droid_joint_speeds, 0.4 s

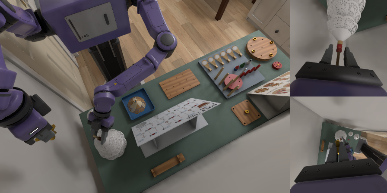R joints 143 -2 15 41 24 -123 -66, 601 -205 588, 9 -17 -98, -88 -47 0, 10. L joints 76 6 95 80 -113 -61 54, 579 -170 264, 50 -50 -71, 71 71 1, 36. Torso joints 815. Camera 768 14 973, -38 10 -92, 39 92 -6

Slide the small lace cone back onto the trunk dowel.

[0.00, 0.00, 0.00, 0.01, 0.00, 0.00, 0.00, 1.00, 0.04, 0.31, 0.03, 0.57, 0.12, -0.12, 0.03, 0.61, 0.000]
